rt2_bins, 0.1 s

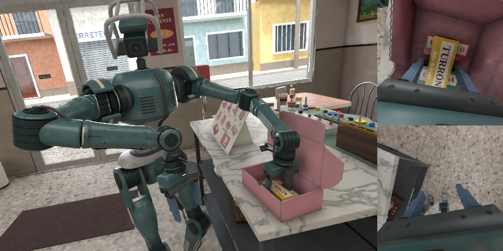R 454 -189 127, 17 3 -98, 3 -100 -2, 73. L 540 167 34, -19 9 -98, 46 89 0, 73. Base. Camera 859 -505 530, -72 63 -30, 68 72 -11

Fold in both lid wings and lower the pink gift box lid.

0 129 128 130 128 128 124 87 128 128 130 128 128 128 86 128 128 128
